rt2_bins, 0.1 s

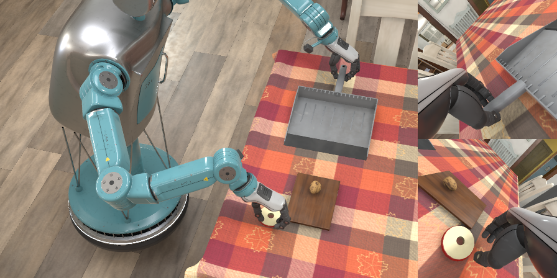R 652 -404 43, 1 0 -100, 100 -4 1, 30, tips 15 24 125, 21 69 125, 4 69 125. L 750 186 55, 2 0 -100, -100 0 -2, 17, tips 15 -26 125, 21 -58 125, 4 -58 126. Camera 838 -1346 1368, -23 65 -73, 96 29 -5

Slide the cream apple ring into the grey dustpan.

0 128 128 123 128 128 128 176 128 128 128 128 128 128 128 128 128 128 128 128 128 128 128 249 128 128 128 128 128 128 128 128 128
